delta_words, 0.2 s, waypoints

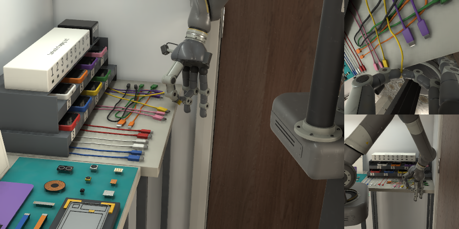R 36 553 1391, -25 88 -40, 59 47 66, 1, tips 0 -14 157, 30 100 174, 0 10 159, -30 97 176. Base. Camera 1415, 2 39 92, 100 -4 0

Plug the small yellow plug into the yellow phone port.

R right 0 tipaway 0 close 1t500508495i500500500m500487493r500500500 B500500500
